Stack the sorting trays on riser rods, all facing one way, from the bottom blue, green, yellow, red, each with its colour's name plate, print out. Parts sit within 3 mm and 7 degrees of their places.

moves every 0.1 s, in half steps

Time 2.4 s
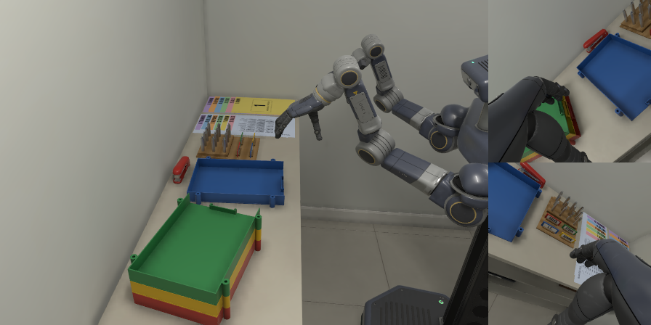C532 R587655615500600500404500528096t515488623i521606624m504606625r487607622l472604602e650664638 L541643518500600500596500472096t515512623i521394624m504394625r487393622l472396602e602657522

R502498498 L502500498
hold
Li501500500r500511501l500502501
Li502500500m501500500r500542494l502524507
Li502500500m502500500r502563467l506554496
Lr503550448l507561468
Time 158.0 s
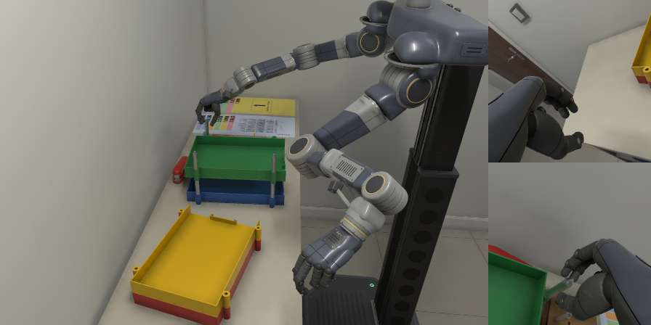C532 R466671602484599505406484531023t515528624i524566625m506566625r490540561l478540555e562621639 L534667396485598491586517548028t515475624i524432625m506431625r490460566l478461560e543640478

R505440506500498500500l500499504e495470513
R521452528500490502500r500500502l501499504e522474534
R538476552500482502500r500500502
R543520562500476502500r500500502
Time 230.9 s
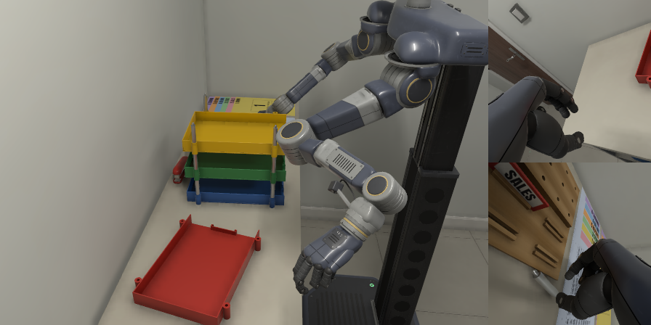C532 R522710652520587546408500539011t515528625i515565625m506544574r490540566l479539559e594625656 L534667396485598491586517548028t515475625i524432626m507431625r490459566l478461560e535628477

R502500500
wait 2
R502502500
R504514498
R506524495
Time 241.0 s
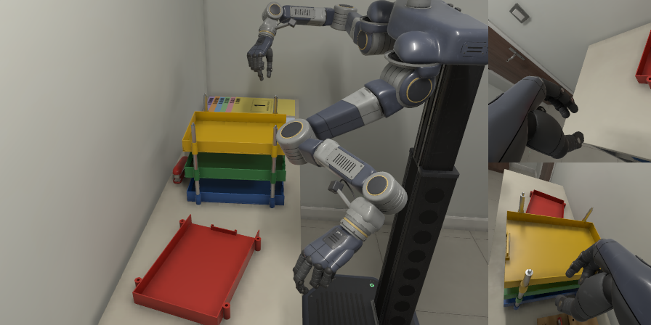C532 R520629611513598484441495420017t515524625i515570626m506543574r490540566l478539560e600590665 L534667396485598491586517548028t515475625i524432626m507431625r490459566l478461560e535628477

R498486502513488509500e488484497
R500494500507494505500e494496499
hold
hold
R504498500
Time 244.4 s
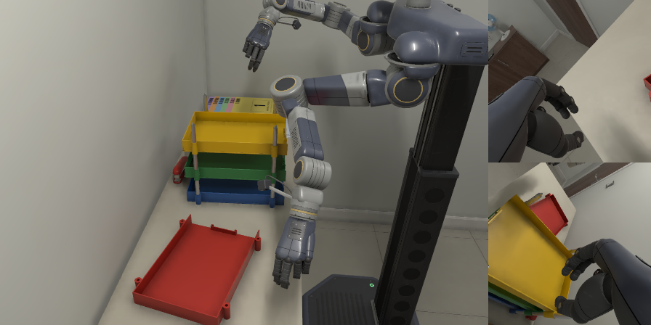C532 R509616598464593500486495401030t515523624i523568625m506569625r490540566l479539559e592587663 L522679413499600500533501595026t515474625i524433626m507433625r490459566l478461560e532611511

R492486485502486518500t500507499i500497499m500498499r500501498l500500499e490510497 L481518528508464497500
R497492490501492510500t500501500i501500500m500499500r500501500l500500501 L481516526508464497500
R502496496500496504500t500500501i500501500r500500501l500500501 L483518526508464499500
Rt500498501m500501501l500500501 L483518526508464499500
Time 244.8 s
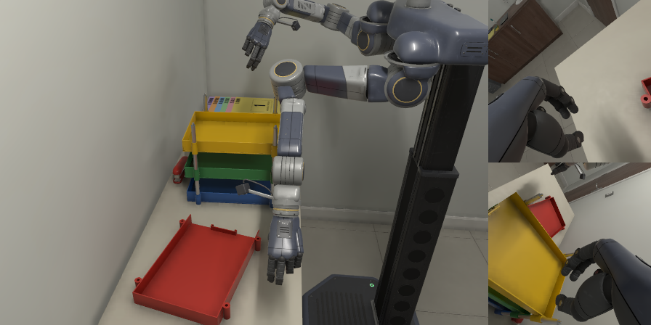C532 R507615596458591499492495400027t515526624i524567625m506568625r490541566l479539560e591589663 L518682419500600505510495599026t515474625i524433626m507433625r490459566l478461560e531600513

L485518528508462499500
L485518526508462501500
L485518526508462501500
L485520526508462501500
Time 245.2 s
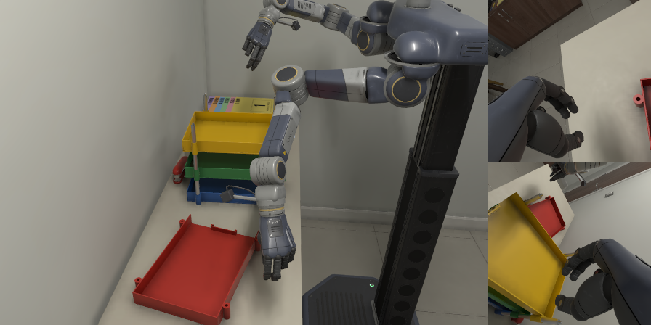C532 R507615597458591499492495400028t515525625i523568625m506568625r490540566l479539560e591589663 L513687426497599511479489597026t515474625i524433626m507433625r490459566l478461560e533605516

L483520526508464503500
L485520528508464503500
L485518528508464503500e497506490
L485518528509464505500e495502487
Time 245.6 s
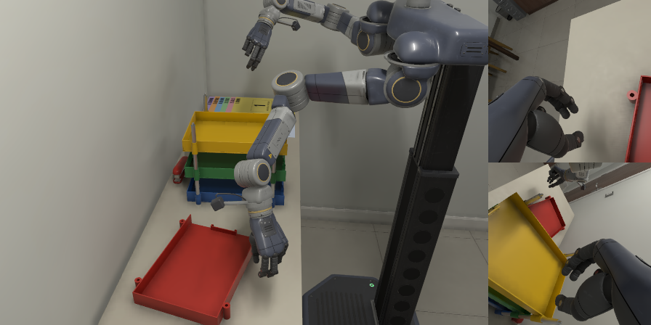C532 R507615597458591499492495400028t515525625i523568625m506568625r490540566l479539560e591589663 L509691433491598515454482587026t515474625i524433626m507433625r490459566l478461560e533609515

R502498498 L483518526509464505500e497504488
L483520526507462505500e497506486
L483520528507462505500
L483518530507464505500
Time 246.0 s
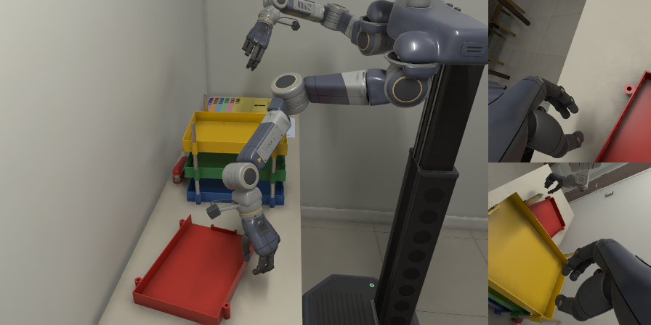C532 R507615596458591499492495400028t515525625i523568625m506568625r490540566l479539560e591589663 L505695439483597517432476570026t515474625i524433626m507433625r490459566l478461560e533610513

L485518528507464507500
L485518528507464507500
L485520528505464508500
L485520528505466508500e495498488
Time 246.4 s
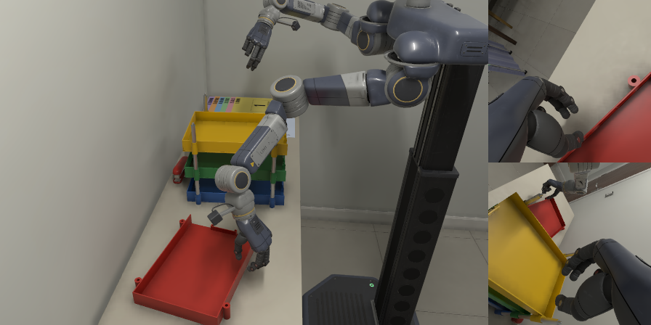C532 R507615596458591499492495400028t515525625i523568625m506568625r490540566l479539560e591589663 L501699445475596515419471551026t515474625i524433626m507433625r490459566l478461560e532611511

L485520528505466508500
L486520524505470506500
L493528513502482504500
L499526506
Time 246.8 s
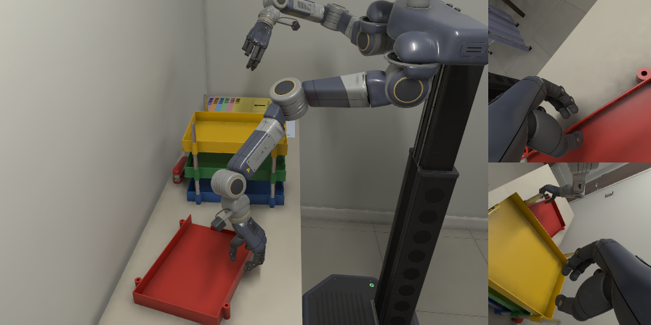C532 R507615597458591499492495400028t515525625i523568625m506568625r490540566l479539560e591589663 L498705450468594511411466532026t515474625i524433626m507433625r490459566l478461560e532612509

L500514502
hold
hold
hold
L502522500502498500500t500495500i500506500m500505500
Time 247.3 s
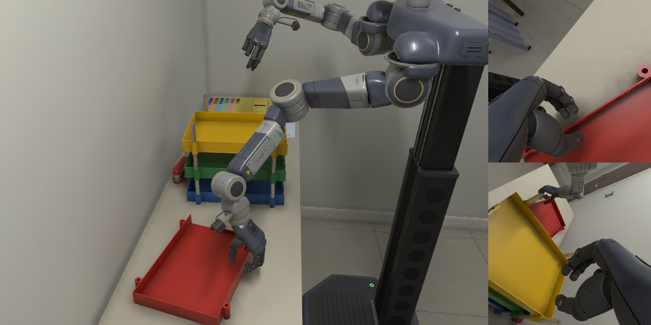C532 R507615596458591499492495400028t515525625i523568625m506568625r490540566l479539560e591589663 L497706450468594511412466532026t515474625i524433626m507433625r490459566l478461560e532613509

L502544498
L504550498t500495500i500507500m500505500e504528477
L504544498t500495500i500507500m500505500e504522479
L502526500t500495500i500507500m500505500
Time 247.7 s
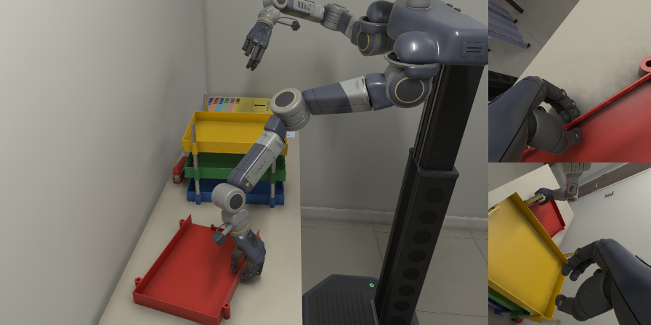C532 R507615596458591499492495400028t515525625i523568625m506568625r490540566l479539560e591589663 L497715450468594512411466531015t515468625i524439626m507438625r490459566l478461560e533619505

L502508500t500495500i499507500m500506500
Lt500495500i499507500m500506500
Lt500495500i499502499m500506500
Lt500499500i500503499m500501500
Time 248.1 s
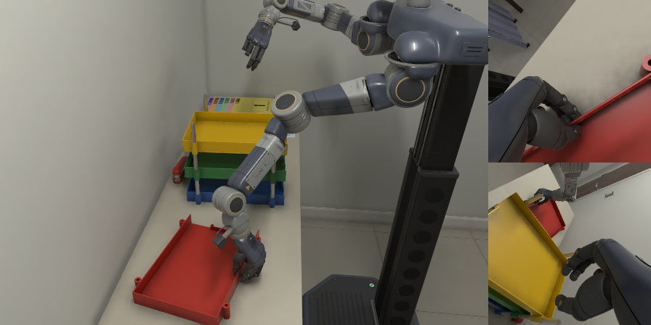C532 R507615596458591499492495400028t515525625i523568625m506568625r490540566l479539560e591589663 L498717450468594512411466531002t515463625i524446627m507445626r490459566l478461560e533619504

Lt501484494i498510496m499506496r500500499l501499499
Lt503470485i496518492m498513491r500500497l501500497
L502496500t505462478i494523489m498518489l501500497
L502484498t505464479r500500497l501500497
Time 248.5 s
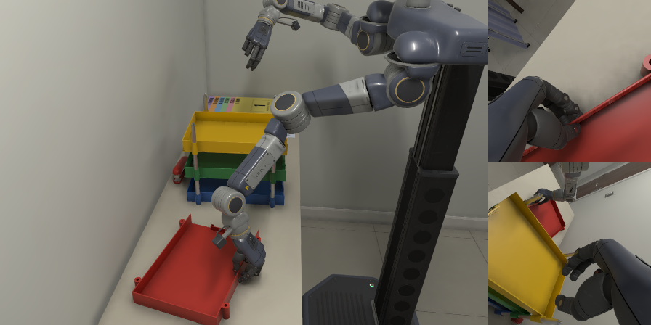C532 R507615596458591499492495400028t515525625i523568625m506568625r490540566l479539560e591589663 L498717450469594512411466531000t516461624i527448626m505447624r490459563l479461557e533620504

L502468498i491521490r500500497l501499497
L502456500i494522489
L500452500i494522489r500500497l500500498
L502458500l500500498
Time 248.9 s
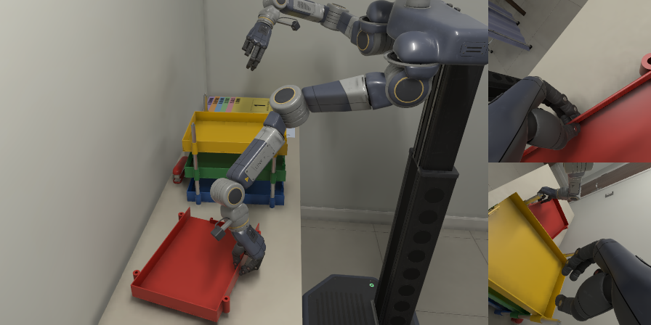C532 R507615596458591499492495400028t515525625i523568625m506568625r490540566l479539560e591589663 L497710450469594511411467531000t516460624i524447626m506447624r490459560l479460554e532616507

L502470500t504465480r500499497l500500498e495476509
L502484498
L502494498500500504500
Lm498516491r500499498l500499499
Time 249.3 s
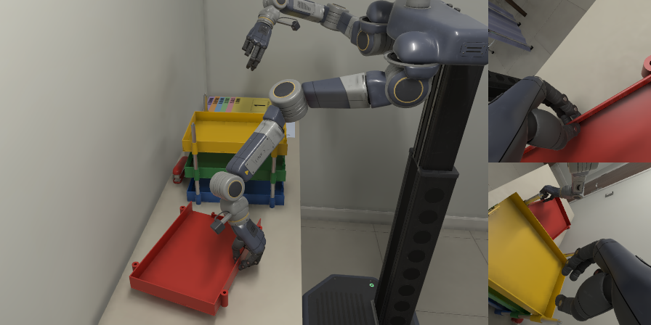C532 R507615596458591499492495400028t515525625i523568625m506568625r490540566l479539560e591589663 L497706450469594511411467531000t516460624i524447626m507447624r490459558l479460552e532613508

hold
L502496500500502504500
L503490494501506506500
L507484487503512506500r499499499l500499499
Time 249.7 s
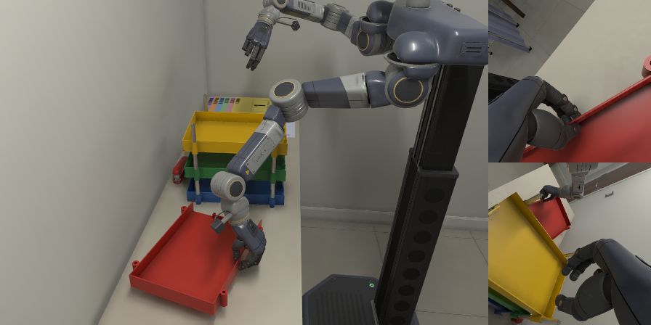C532 R507615596458591499492495400028t515525625i523568625m506568625r490540566l479539560e591589663 L498706449469594512412466533000t516460624i525447626m507446624r490458556l478459551e532613509

L512466479502520504500
L513446472500526504500
L511422471500528504500e493458511
L509406471500528504500e491448507
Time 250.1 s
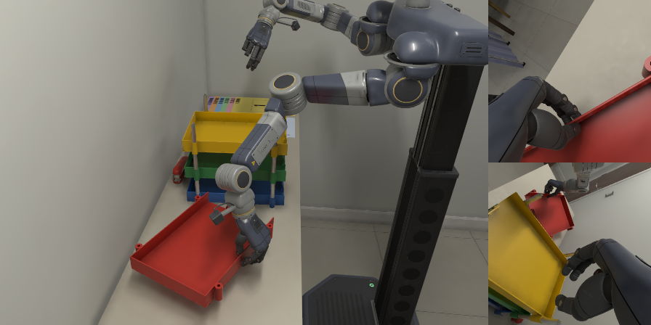C532 R507615596458591499492495400028t515525625i523568625m506568625r490540566l479539560e591589663 L500695444471594517419466548000t516460624i525448626m507446625r489457556l478458550e531607511

L501396476500526504500e493444507
L494392481502526502500e494444503
L491390487502526502500e496442502
Re496500498 L489392495502524504500e501438506
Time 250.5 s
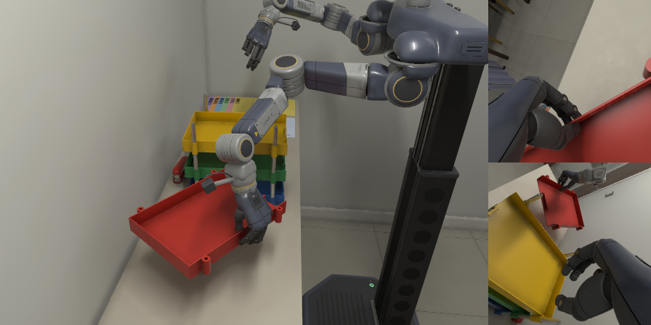C532 R507615596458591499492495400028t515525625i523568625m506568625r490540566l479539560e591588663 L499672440475594523430466563000t516460624i525448626m507446625r489457556l478458550e530595513

L491392509502522504500e505440513
L494394521500522502500e513442523
L497404545500524502500e522446538
L499416564502524502500e531450549
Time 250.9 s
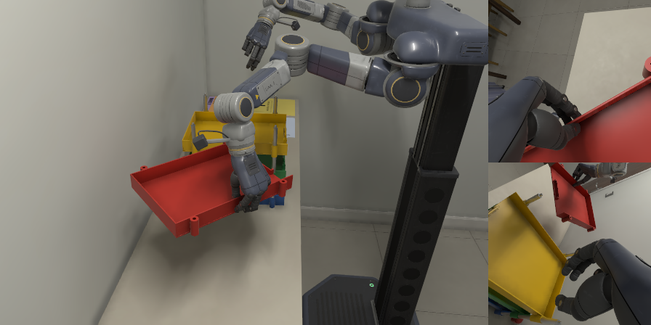C532 R507615596458591499492495400028t515525625i523568625m506568625r490540566l479539560e591588663 L497652443478594526441466573000t516460624i525448626m507446625r489457555l478458550e533582519

L502420572502524504500e538452550
L504422574502522504500e544454552
L507430582502520502500e546464549
L505442588504520502500e550472551
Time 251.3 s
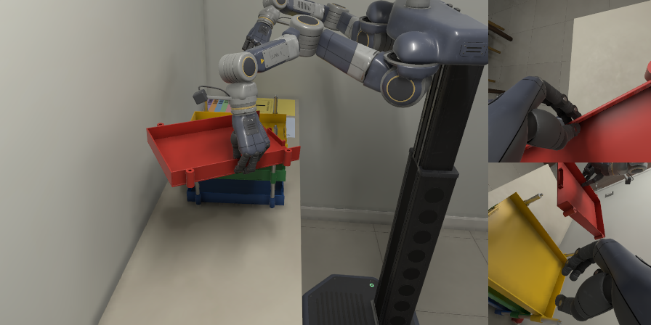C532 R507615597458591499492495400028t515525625i523568625m506568625r490540566l479539560e591588663 L497634462483594529456467584000t515460624i524448626m507446625r489457555l478458550e544574532

L506466596504520502500e548502553
L507486602502522502500
L507496606502522502500e552534555
L505498606504522502500e551532547
